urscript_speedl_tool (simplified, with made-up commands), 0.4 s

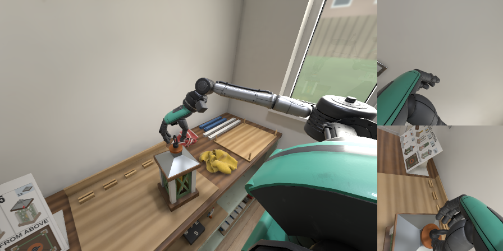R -49 326 459, 0 100 0, -100 0 1, 35, tips 10 23 124, 21 72 125, 4 73 125, -13 71 122, -22 42 51. L -532 12 38, 55 -2 84, 83 9 -55, 96, tips 15 12 123, 21 -106 124, 4 -106 125, -13 -107 122, -28 -104 102. Base. Head -44 30. Camera 656, 0 50 87, 100 -1 0

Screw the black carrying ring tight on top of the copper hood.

right: speedl(in_tool([0.003, -0.002, -0.162, -0.18, 0.34, 0.45]), a=5)
right: rq_move(161)
right: set_thumb([0.000, 0.000, 0.000])
right: set_index([0.000, 0.000, 0.000])
right: set_middle([0.000, 0.000, 0.000])
right: set_ring([0.000, 0.000, 0.000])
right: set_little([0.000, 0.000, 0.000])
left: speedl(in_tool([0.000, 0.000, 0.000, 0.00, 0.00, 0.00]), a=5)
left: rq_move(0)
left: set_thumb([0.000, 0.000, 0.000])
left: set_index([0.000, 0.000, 0.000])
left: set_middle([0.000, 0.000, 0.000])
left: set_ring([0.000, 0.000, 0.000])
left: set_little([0.000, 0.000, 0.000])
set_base([0.000, 0.000, 0.000])
set_head([0.00, 0.00])
